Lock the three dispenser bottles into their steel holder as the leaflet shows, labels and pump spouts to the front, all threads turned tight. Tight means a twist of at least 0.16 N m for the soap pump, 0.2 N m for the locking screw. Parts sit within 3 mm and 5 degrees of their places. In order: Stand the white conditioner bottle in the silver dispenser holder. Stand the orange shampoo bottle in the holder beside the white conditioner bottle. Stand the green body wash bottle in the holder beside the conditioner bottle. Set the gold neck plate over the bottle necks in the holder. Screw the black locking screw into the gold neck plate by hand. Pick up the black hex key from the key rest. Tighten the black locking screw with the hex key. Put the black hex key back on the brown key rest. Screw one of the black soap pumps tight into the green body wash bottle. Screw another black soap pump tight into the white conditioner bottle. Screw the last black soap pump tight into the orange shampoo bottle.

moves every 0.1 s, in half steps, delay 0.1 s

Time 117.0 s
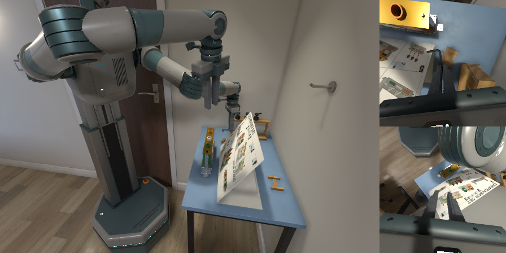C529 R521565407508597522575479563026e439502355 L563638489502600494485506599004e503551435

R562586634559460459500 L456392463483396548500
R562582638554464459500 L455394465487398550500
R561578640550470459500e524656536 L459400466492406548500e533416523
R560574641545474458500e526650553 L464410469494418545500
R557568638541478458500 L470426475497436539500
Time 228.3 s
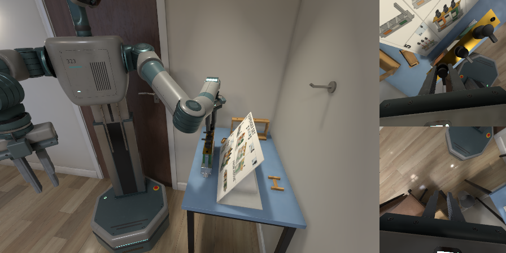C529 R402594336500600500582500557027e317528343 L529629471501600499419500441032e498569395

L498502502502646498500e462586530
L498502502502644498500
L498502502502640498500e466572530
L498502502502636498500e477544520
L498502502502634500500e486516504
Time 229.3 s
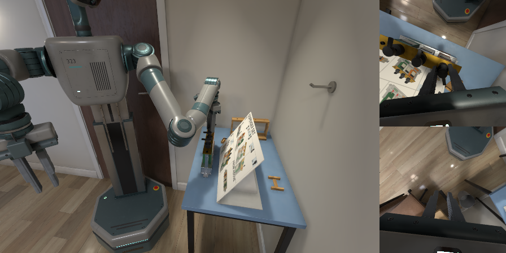C529 R402594336500600500582500557027e317528343 L529629471501600499474501597032e491589402

L498502502502632498500e490508500
L498502502502632500500e490508500
L498502502502632500500e491502497
L498502502504634499500e489500496
L498502502504634497500e487502496
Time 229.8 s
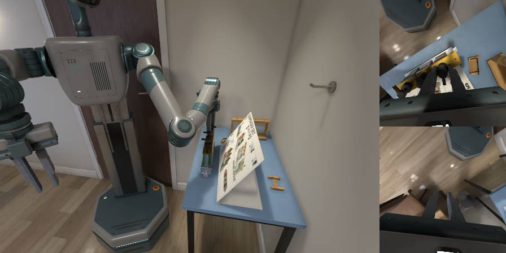C529 R402594336500600500582500557027e317528343 L529629471501600499562500578032e491589403

L498502502504634497500
L498502502502608498500
L498502502502568498500
hold
L500502502
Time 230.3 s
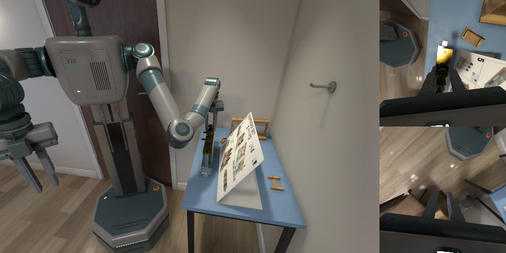C529 R402594336500600500582500557027e317528343 L529629472501600500600499508032e489594405

hold
hold
L498498502500500500500
hold
hold
hold
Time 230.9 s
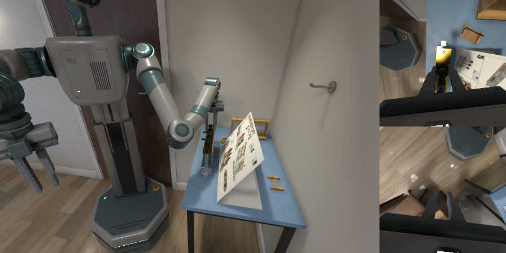C529 R402594336500600500582500557027e317528343 L529629472501600500600499504032e488594406

L498498500500500500540
L498498500500500500540
L498498500500500500540
L498498502500500500513
L498498502500496500500
L498500502500462498500
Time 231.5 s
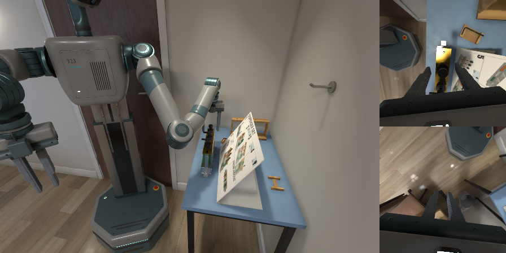C529 R402594336500600500582500557027e317528343 L529629471501600500600500504074e488594406

L498502502498418498500
L498500502498384498500
L498498502498370500500
L498498502498366502500
L498498502498364502500
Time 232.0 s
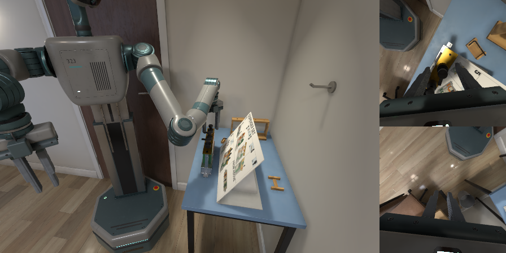C529 R402594336500600500582500557027e317528343 L529630472502600499584499555074e492585401

L498498500500364502500
L498496500500364502500
L498496500500364502500
L498496502498364500500
L496498503498364500500
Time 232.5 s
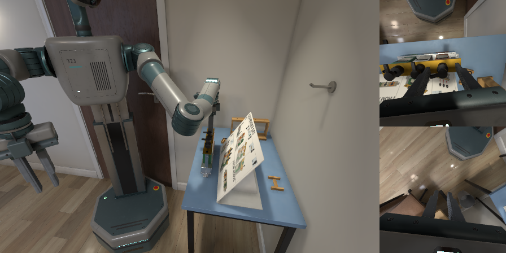C529 R402594336500600500582500557027e317528343 L529630471501600499503501600074e498569394

L496498503498364500500
L496498501500362500500
L498496502500362502500
L498496500498364502500
L498496502498364500500
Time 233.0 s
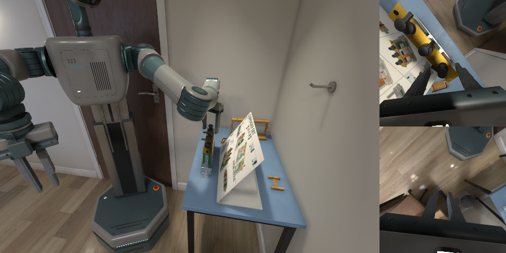C529 R402594336500600500582500557027e317528343 L529630472501600500419501558074e504553392

L498498502498364500500e520436501
L498498502500368500500
L498498500500402500500
L496498501500444500500
hold
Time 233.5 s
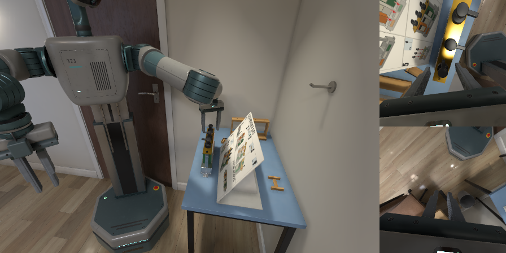C529 R402594336500600500582500557027e317528343 L529630472501600499404501471074e509540394

hold
hold
L498498502500500500460
L498498502500500500460
L498498502500500500460
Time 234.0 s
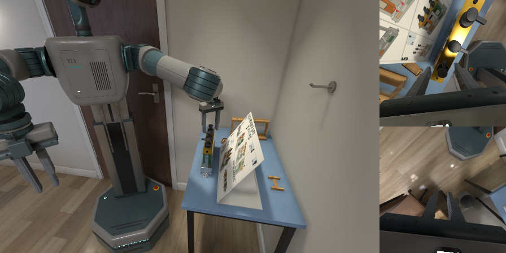C529 R402594336500600500582500557027e317528343 L529630472501600500408501462054e510539394

L498498500500500500466
L498498500500506500500
L498498500500542500500
L498498502500586500500
L498498502500624498500
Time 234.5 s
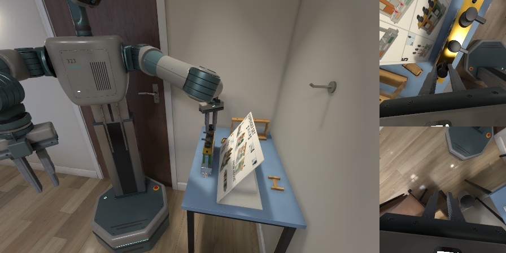C529 R402594336500600500582500557027e317528343 L529630472501600500406501467032e509539394

L498498502502640498500
L498498502502644498500
L498498502502644498500e461582494
L498498502502646498500
L498498502502646500500
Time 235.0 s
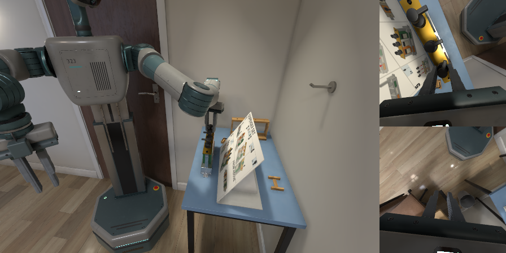C529 R402594336500600500582500557027e317528343 L529630472501600500417501556032e504553392

L498498502502646500500
L498498502502646500500
L496498503502646500500
L496498503502646498500
L496498503502646498500
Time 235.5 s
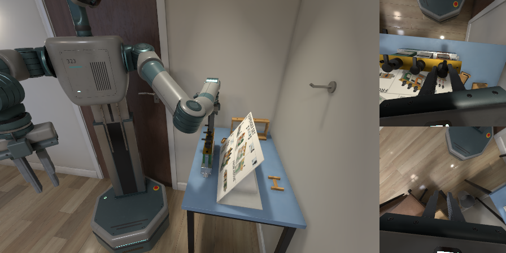C529 R402594336500600500582500557027e317528343 L529630471501600499506501600032e498569395

L499498504502646498500
L499498504504646497500
L499498504504646497500
L499498504504646497500
L499498504502640498500e469566535
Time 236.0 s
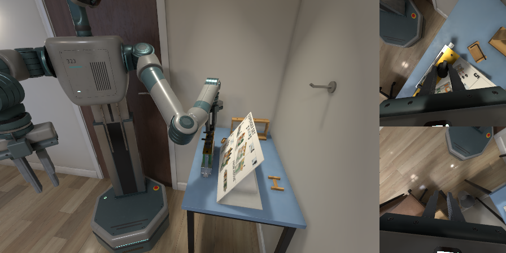C529 R402594336500600500582500557027e317528343 L529630471500600499589500546032e492586401

L498498502502604498500
L498498502500560498500e489514506
hold
hold
hold
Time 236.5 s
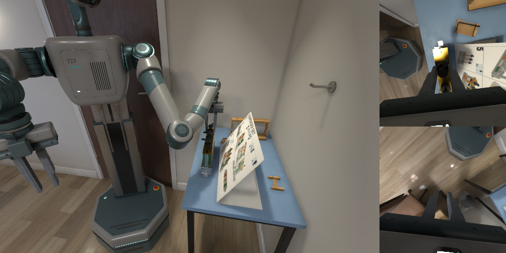C529 R402594336500600500582500557027e317528343 L529630471500600499598500481032e488595406

hold
L500498502500500498540
L500498502500500498540
L498498502500500498532
hold
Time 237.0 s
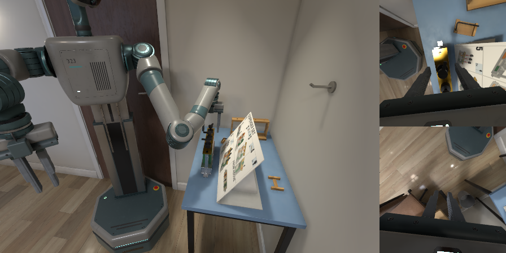C529 R402594336500600500582500557027e317528343 L529630472501600499598499481072e488595406

L498498502500480500500
L498498502500438500500
L498498502498396500500
L498498500498370500500
L498498500498362500500
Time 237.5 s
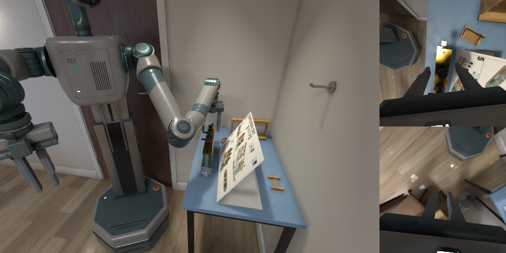C529 R402594336500600500582500557027e317528343 L529630472501600499599499517074e490590403

L498498500498360502500
L496496503500360502500
L498496502500358502500
L496498503500358502500
L498498500498358500500
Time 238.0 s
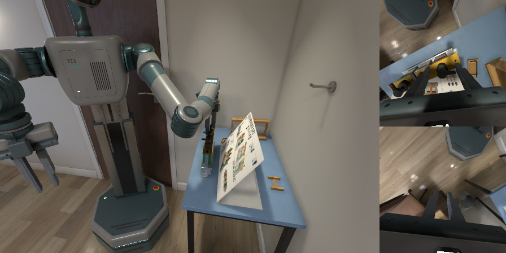C529 R402594336500600500582500557027e317528343 L529630472501600500539500592074e496574396

L496498501498360500500
L498496500498360500500
L498498502498360502500
L498498502498358502500
L498498502498358502500
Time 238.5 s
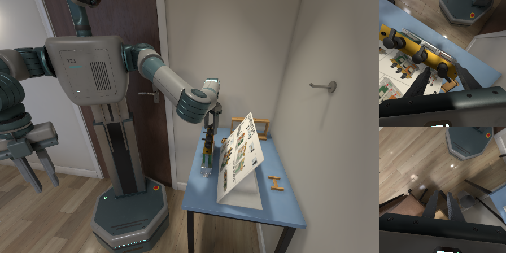C529 R402594336500600500582500557027e317528343 L529630472501600499444501583074e503557393

L498498500500358500500
L498496500500360500500
L496496501500360500500
L496496503498358500500e523428506
L496498503498358500500
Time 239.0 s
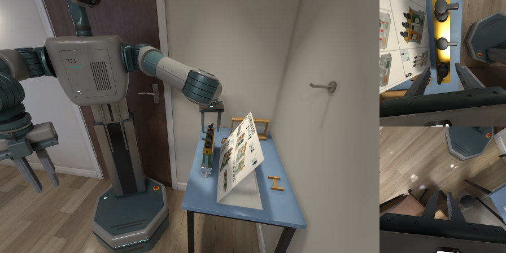C529 R402594336500600500582500557027e317528343 L529630471501600500400501497074e509541393

L498498502498358500500
L498498500498360500500
L498498500498360500500e524430521
L496498501498358500500
L498498502498358502500
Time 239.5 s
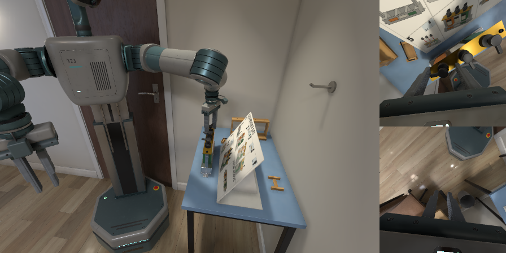C529 R402594336500600500582500557027e317528343 L529630471501600499449500414074e515526398

L498498502498358502500e525432530
L498498502498360502500
L498496500500360500500
L496496501500380500500
L496498501500420500500
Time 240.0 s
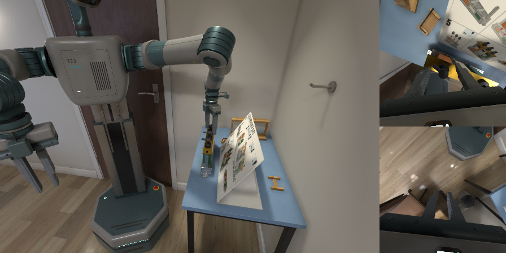C529 R402594336500600500582500557027e317528343 L529630472501600499545499411074e522512405

L496498503
hold
hold
hold
L498498500500500500460
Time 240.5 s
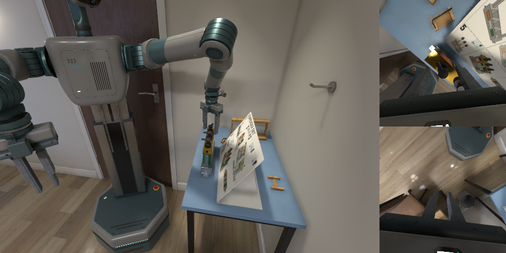C529 R402594336500600500582500557027e317528343 L529630472501600500566499425074e523507409

L498498502500500500460
L498498502500500500460
L498498502500500500466
hold
hold
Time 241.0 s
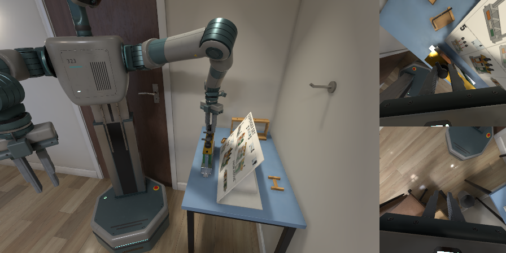C529 R402594336500600500582500557027e317528343 L529630472501600500566499425032e523507409

L498498500500520500500
L498498500500560498500e481532471
L498498502500598498500
L498498502500622498500
L498498502502630500500e464568451
L496498501502632500500
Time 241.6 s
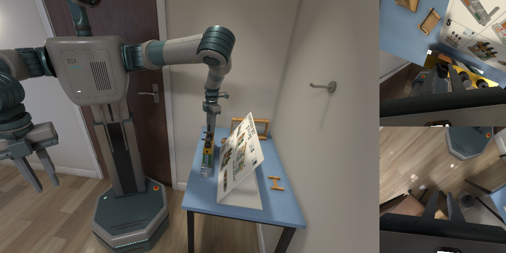C529 R402594336500600500582500557027e317528343 L529630472501600499528499404032e521513405

L496498503502632498500
L496498503502632498500
L496498503502632498500
L498498502502632500500e463572469
L499498504502632500500
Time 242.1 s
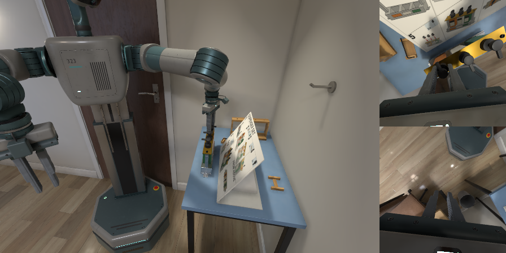C529 R402594336500600500582500557027e317528343 L529630471501600499439500420032e515527397

L499498504502634498500
L499498504502634498500
L499498504502634498500
L498498502504632497500
L498498502502632498500e459576486
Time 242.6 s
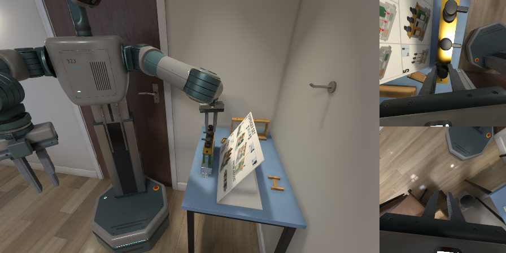C529 R402594336500600500582500557027e317528343 L529630471500600499400500502032e509541394

L498498502502632498500
L498498502502634498500
L500498502502634498500
L500498502502634498500
L500498502502634498500
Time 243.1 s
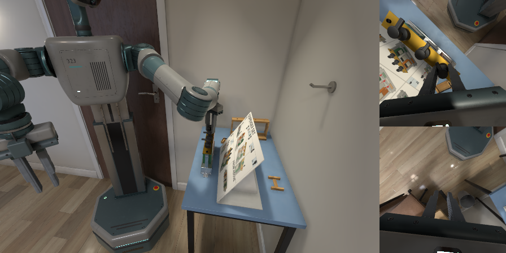C529 R402594336500600500582500557027e317528343 L529631471501600500443501582032e503556393

L498498502502632498500
L498498502502622498500
L498498502502598498500e480534503
L498498502500574500500e495502497
L498498502502552500500
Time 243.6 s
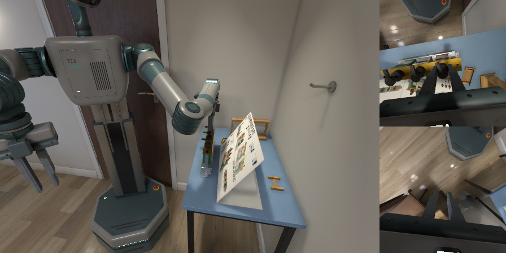C529 R402594336500600500582500557027e317528343 L529631471501600499527500596032e497570395

L498498502502536500500
hold
hold
hold
hold
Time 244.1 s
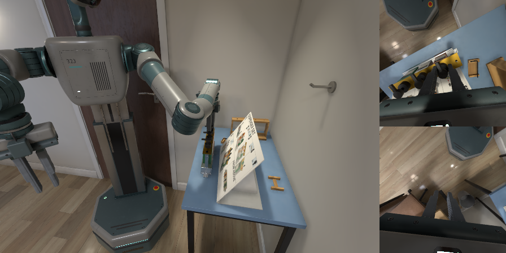C529 R402594336500600500582500557027e317528343 L529631471501600500550500587032e497569394

L500498502500502500515
hold
hold
hold
hold
L498498502500502498500
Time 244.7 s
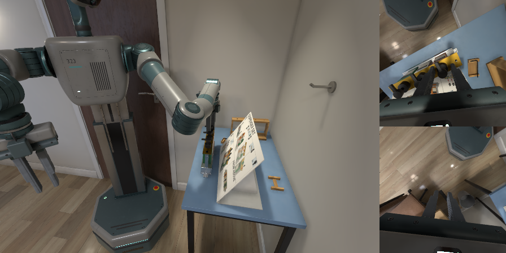C529 R402594336500600500582500557027e317528343 L529631471501600500550500587047e498569394

hold
L496492503
L496482503
L496460503
L498440500e518444487
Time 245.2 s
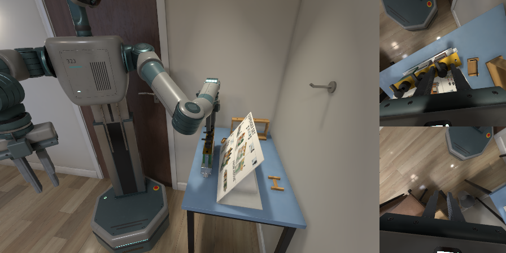C529 R402594336500600500582500557027e317528343 L529629472501600500551500586047e498569394

L503426495e525408480
L510422486
L525414468
L541408449500500502500
L553402437
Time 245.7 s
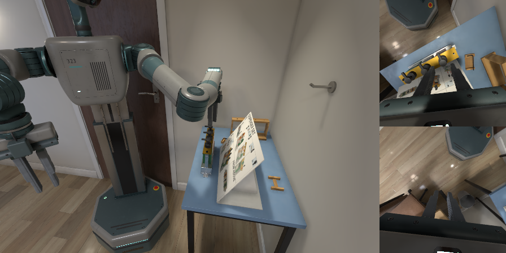C529 R402594336500600500582500557027e317528343 L532614468501600499551500586047e502555391

L556402432
L551412439
L543426449
L531444463500500500500
L519462477
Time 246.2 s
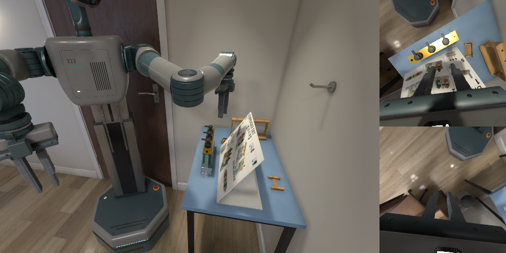C529 R402594336500600500582500557027e317528343 L543597456500600500551500586047e498539386

L510478488
hold
hold
hold
hold
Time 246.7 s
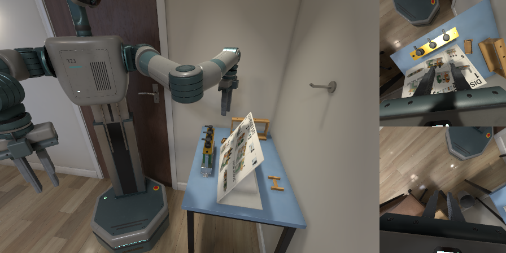C529 R402594336500600500582500557027e317528343 L545593453500600500551500586047e497536385

hold
hold
hold
hold
hold
